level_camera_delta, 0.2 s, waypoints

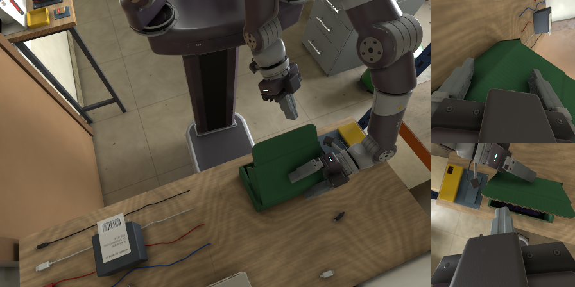R 180 556 360, 42 81 -41, -70 -1 -72, 0. L 228 715 213, -81 50 -31, -58 -77 26, 94. Base. Camera 1629, -3 90 45, 100 3 0

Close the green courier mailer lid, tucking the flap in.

R510513486500499500500 L500500500500500500500 B500500500
